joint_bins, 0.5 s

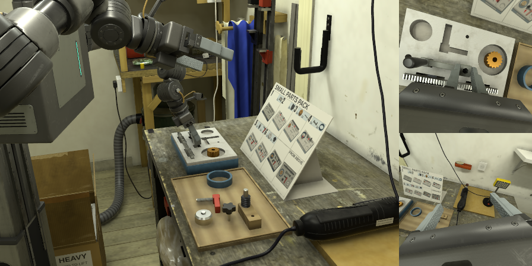R joints 114 60 -74 142 -71 -20 -52, 515 -236 534, 82 37 -43, 53 -78 34, 110. L joints 81 69 -121 123 -41 -44 -34, 422 437 89, 41 11 -90, 30 -95 2, 25. Torso joints 929. Camera 549 -1079 722, -7 92 -38, 100 6 -4

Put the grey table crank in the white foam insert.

128 128 128 128 128 128 128 255 128 127 128 127 127 129 129 0 128
